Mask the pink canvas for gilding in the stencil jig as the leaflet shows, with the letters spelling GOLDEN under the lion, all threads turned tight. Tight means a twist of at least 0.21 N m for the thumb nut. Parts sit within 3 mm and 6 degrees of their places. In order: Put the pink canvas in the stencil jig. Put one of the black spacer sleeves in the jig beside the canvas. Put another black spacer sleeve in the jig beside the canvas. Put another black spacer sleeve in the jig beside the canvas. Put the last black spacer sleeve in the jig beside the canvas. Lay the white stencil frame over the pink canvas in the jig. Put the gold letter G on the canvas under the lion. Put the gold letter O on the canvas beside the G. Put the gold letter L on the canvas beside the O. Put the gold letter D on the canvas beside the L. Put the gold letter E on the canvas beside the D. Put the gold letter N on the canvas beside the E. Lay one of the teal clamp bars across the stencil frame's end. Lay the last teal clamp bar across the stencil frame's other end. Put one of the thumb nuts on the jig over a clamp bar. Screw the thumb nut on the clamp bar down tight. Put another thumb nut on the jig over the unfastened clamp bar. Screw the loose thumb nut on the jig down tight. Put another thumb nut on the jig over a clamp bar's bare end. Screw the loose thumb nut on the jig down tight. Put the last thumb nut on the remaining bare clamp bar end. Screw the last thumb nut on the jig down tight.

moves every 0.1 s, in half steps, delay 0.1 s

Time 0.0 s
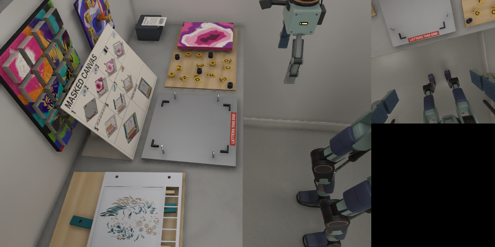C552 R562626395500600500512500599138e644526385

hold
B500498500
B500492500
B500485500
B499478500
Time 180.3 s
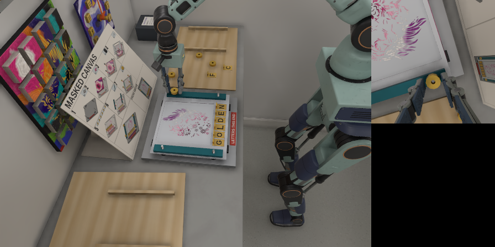C552 R479682435501600500400501501036e552564441

R500500500499390502500
R500500500500392500500
R501500498498390499500
R500502500498390499500
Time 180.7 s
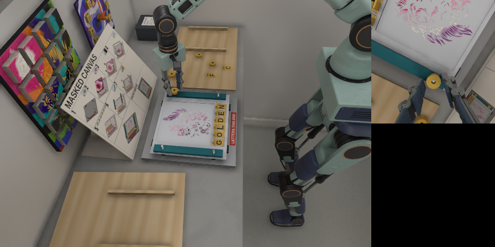C552 R479682435501600500431501428036e553567447

R500500500499390502500
R498500499499398502484
R500500500500438500500
R500502500498478499500
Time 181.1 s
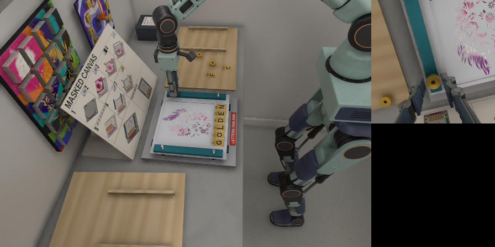C552 R479682435501600500500500400030e554570452

hold
hold
R502502501500546500500
R502502501500592500500
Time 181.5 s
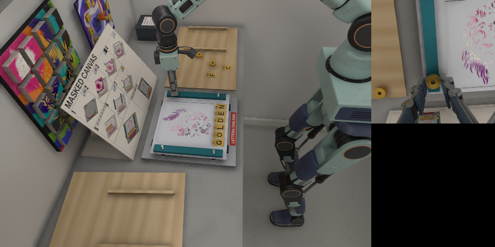C552 R479682435501600499501499400029e554570452

R500502500503608499500
R500502500503608499500
R502502501501608498500
R502502501501608498500
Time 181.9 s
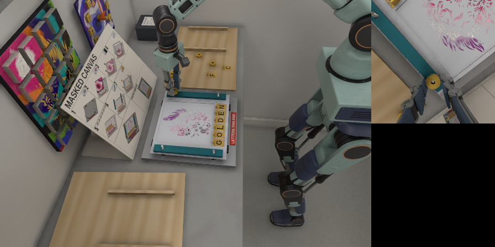C552 R479682435500600499429500430029e553566446

R502502501501608498500
R502502501503610499500
R500502500503610499500
R500502500501608498500
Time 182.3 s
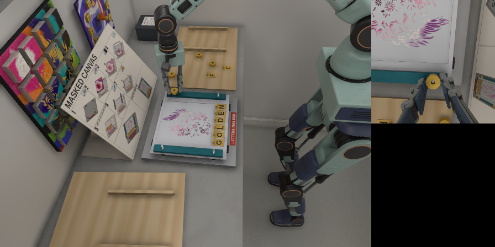C552 R479682435500600499400500504029e552563438

R500502500501608498500
R502502501501606498500
R502500501501606498500
R502500501501608498500
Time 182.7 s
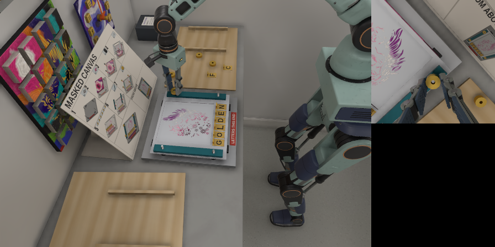C552 R479682435500600499433501574029e551562431

R502500501501610498500
R502500501501608498500
R502500501501608498500
R502500501501608498500
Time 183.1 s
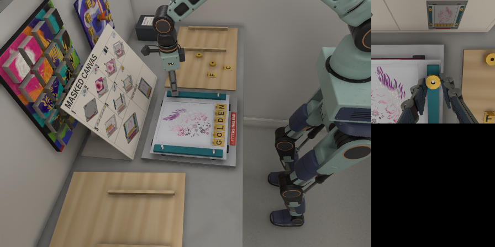C552 R479682435501600499508501600029e550562424

R502500501503608499500
R502500501503608499500
R502500501501608498500
R502500501501610498500
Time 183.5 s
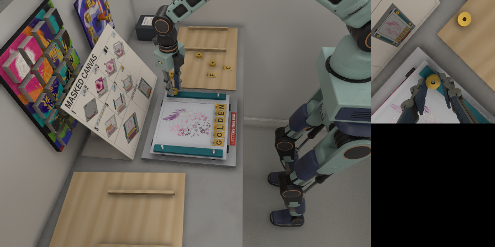C552 R479682435500600499578500562029e550562417

R502500501501608498500
R502500501504608498500
R502500501502608497500
R502500501501608498500
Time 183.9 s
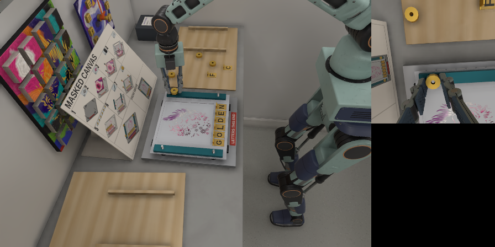C552 R479682435501600500599499486029e548564410

R502500501501608498500
R502500501503602499510
R502500501503564499507
R500500500
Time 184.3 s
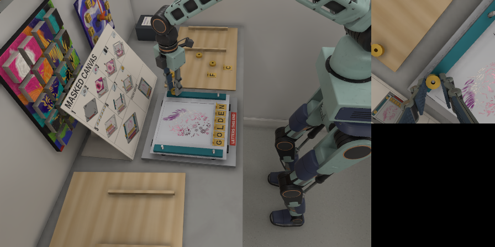C552 R479682435500600500563500422035e548566404

hold
R498500499500492500500
R500500500498454499500
R500500500498412499500
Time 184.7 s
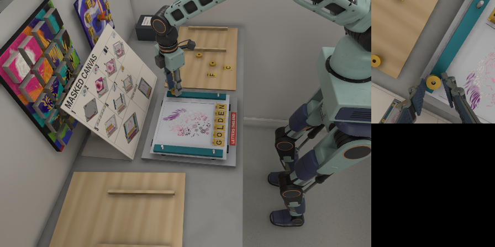C552 R479682435501600500564499424036e548566406

R500500500500394500500
R500500500499392502500
R500500500497390501500
R500498500498390499500
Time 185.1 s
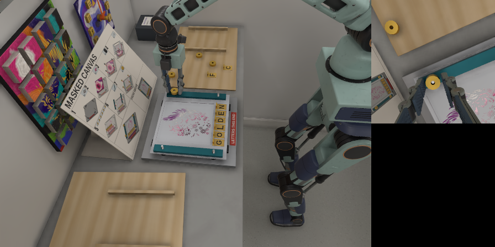C552 R479682435501600500600499491036e549564413

R500500500500390500500
R500500500499392502500
R500500500497392501500
R500500500498390499500
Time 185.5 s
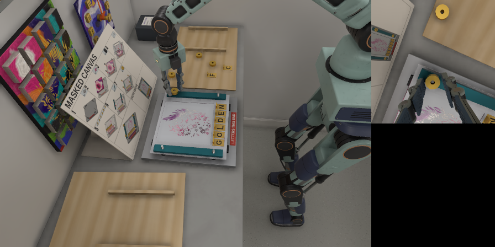C552 R479682435501600500574500567036e550562420

R500500500500390500500
R500500500499392502500
R500500500498390499500
R500500500498390499500
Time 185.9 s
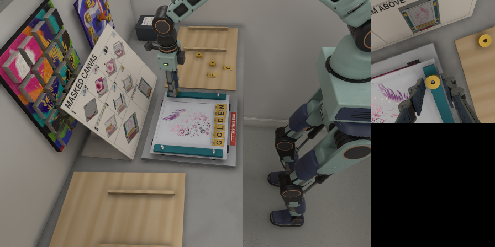C552 R479682435501600500501500600036e551562427

R500500500500392500500
R500500500499392502500
R501500498497392501500
R500502500498390499500e503506525
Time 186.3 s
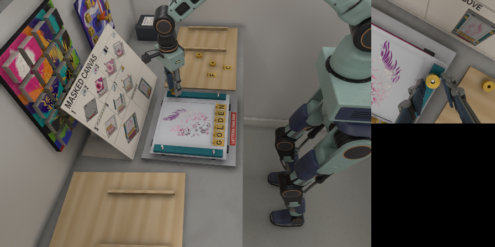C552 R479682435501600500427501569036e552563434

R500500500500390500500
R498500499500392500500
R500500500498390499500
R500500500498392499500
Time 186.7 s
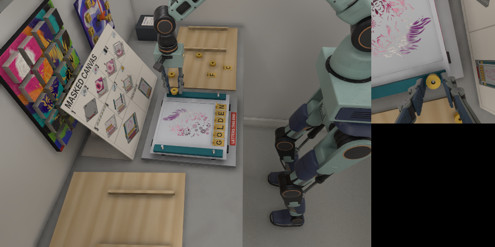C552 R479682435501600500400501494036e552565440

R500500500499390502500
R502500501499390502500
R502502501498390499500
R500502500498390499500
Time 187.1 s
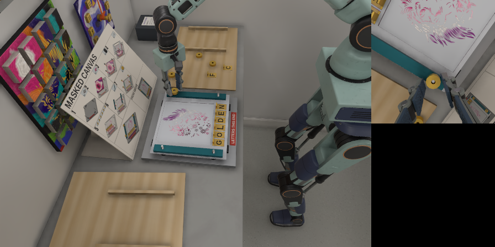C552 R479682435501600500437501422036e553567447

R498500499499392502500
R500500500499400502484
R500500500500436500500
R500502500500476500500
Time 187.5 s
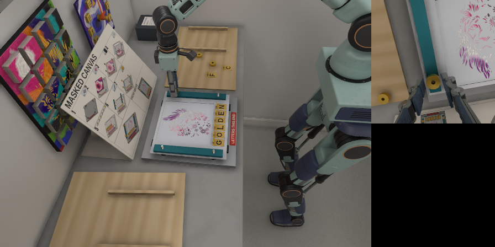C552 R479682435500600500508500400032e554570452

hold
hold
hold
hold
R500502500501546498500
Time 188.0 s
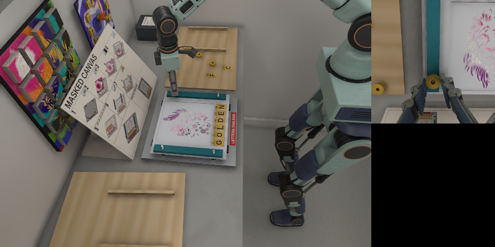C552 R479682435500600500512500401028e554570452

R500502500501592498500
R502502501500608500500
R502502501502610501500
R502502501501610498500
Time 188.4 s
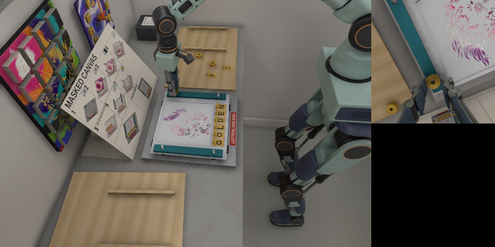C552 R479682435500600499450499413028e553567447

R500502500501610498500
R500502500501610498500
R500502500503608499500
R502502501503610499500
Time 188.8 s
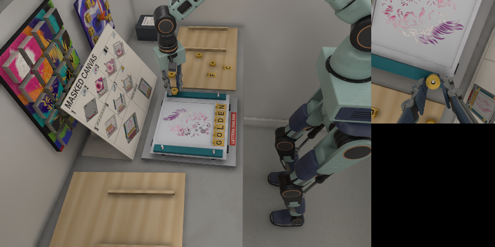C552 R479682435501600499403500478028e552564440

R500500500501610498500
R500500500501610498500
R500500500501610498500
R500500500501610498500
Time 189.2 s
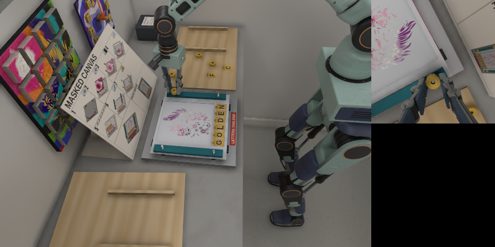C552 R479682435501600499417501556027e551563433

R500500500501608498500
R500500500503608499500
R500500500503610499500
R500500500503610499500
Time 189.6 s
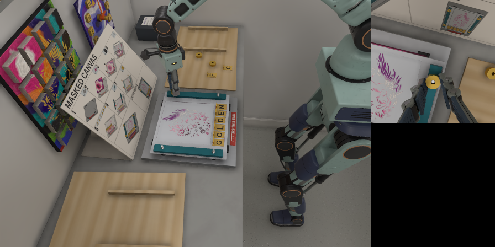C552 R479682435501600499485501599027e550562425

R500500500503610499500
R500500500503610499500
R502500501503610499500
R501500503503608499500
